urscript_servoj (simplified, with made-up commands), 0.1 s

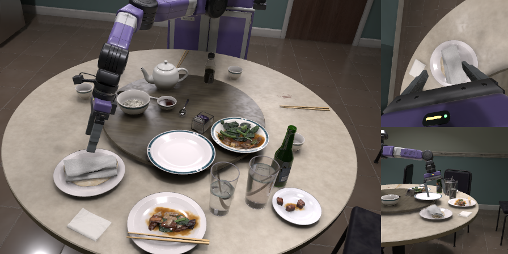R joints 42 97 -104 48 -93 70 79, 1032 -301 119, 28 -25 -93, -92 -36 -18, 101. Torso joints 314. Camera 1874 45 822, -81 -4 -59, -10 99 6
servoj([0.7303, 1.6851, -1.8078, 0.8382, -1.6224, 1.2164, 1.3781])
rq_move(20)
set_torso([0.314])

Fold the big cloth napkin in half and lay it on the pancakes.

servoj([0.8632, 1.7562, -1.7774, 1.0846, -1.5882, 1.2596, 1.4693])
rq_move(0)
